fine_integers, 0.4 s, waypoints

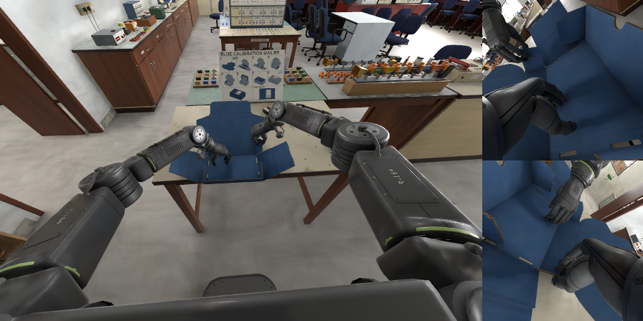R 663 -125 72, 11 -14 -98, 23 97 -11, 8, tips 13 23 104, 18 43 105, 3 43 106, -11 47 102, -23 44 92. L 601 56 17, -3 9 -100, -27 96 9, 39, tips 13 -13 105, 18 -65 105, 4 -65 105, -11 -66 102, -23 -68 91. Base. Head -4 50. Camera 128 -6 593, 64 -4 -77, -7 -100 0
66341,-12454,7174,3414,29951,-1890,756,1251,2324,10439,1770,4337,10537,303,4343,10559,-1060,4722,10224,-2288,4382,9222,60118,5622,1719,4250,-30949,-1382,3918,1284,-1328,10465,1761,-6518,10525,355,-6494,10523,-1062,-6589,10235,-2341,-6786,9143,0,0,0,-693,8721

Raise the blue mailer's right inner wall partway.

66451,-12436,7062,3423,29965,-1907,0,1642,5410,9222,1615,2966,9788,462,3325,9947,-993,4110,9967,-2317,4144,9128,60022,5861,732,4260,-30886,-1750,4229,1296,-1316,10466,1843,-7025,10627,255,-6592,10623,-1065,-6572,10232,-2341,-6771,9145,1,-2,-1,-694,8719
